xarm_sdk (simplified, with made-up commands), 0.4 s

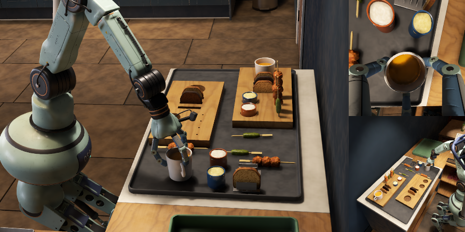R 431 -244 880, 29 -12 -95, -34 -94 1, 73, tips 0 -48 146, 39 21 146, -37 20 146. Base. Camera 717 -1623 1837, -18 85 -50, 98 16 -7
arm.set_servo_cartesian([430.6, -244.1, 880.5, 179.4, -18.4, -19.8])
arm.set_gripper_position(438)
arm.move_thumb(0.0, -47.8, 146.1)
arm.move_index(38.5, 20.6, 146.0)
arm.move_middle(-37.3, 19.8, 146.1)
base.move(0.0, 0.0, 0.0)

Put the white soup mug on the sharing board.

arm.set_servo_cartesian([429.9, -234.2, 941.5, 179.4, -18.3, -14.1])
arm.set_gripper_position(351)
arm.move_thumb(0.0, -35.1, 144.3)
arm.move_index(18.0, 10.1, 140.5)
arm.move_middle(-17.2, 9.9, 140.5)
base.move(-0.2, -0.1, 0.0)
